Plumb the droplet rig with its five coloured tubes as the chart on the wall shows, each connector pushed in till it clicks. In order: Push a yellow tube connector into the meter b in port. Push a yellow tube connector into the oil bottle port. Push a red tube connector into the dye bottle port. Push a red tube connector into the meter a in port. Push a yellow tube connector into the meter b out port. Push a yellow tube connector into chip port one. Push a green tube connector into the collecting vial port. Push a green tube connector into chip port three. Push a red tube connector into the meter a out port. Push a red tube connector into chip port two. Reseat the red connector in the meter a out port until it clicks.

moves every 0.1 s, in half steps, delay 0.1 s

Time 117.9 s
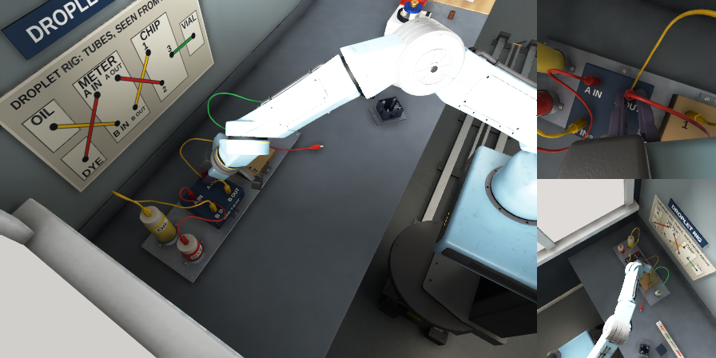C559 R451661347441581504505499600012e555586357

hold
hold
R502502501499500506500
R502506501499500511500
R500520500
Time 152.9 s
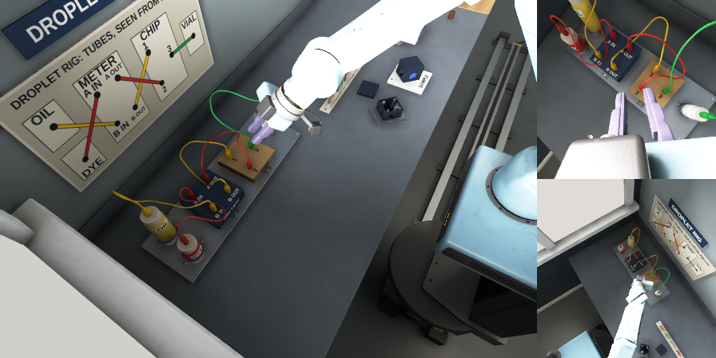C559 R484633354435574483473498596022e587554368

hold
hold
hold
hold
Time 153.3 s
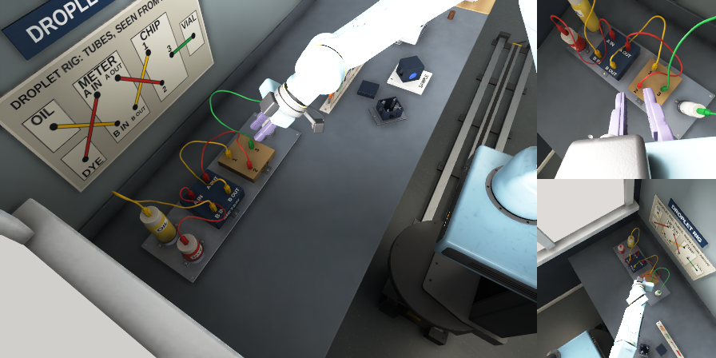C559 R484632355435574483473499596022e589553369

hold
hold
hold
hold
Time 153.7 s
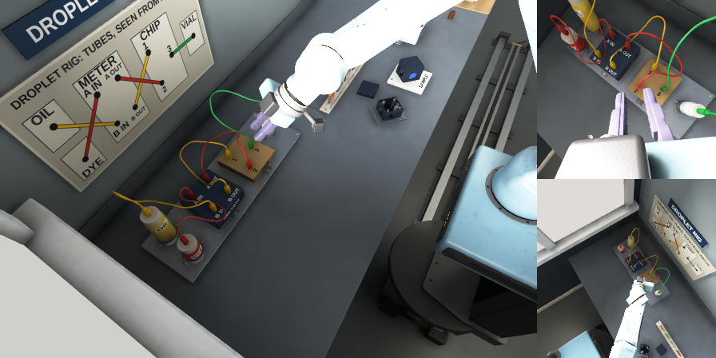C559 R484632355435574483473499596022e589553369

hold
hold
hold
hold
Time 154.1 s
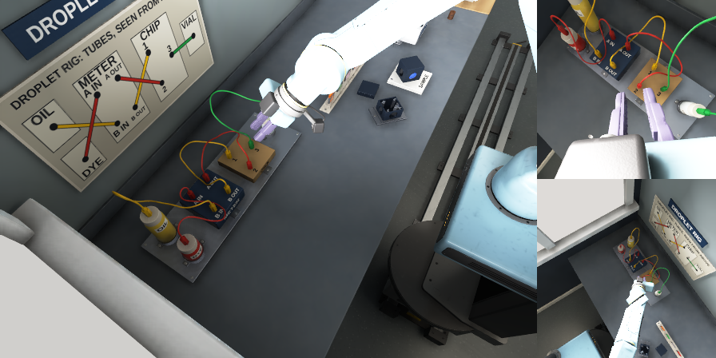C559 R484632355435574483473499596022e589553369

done
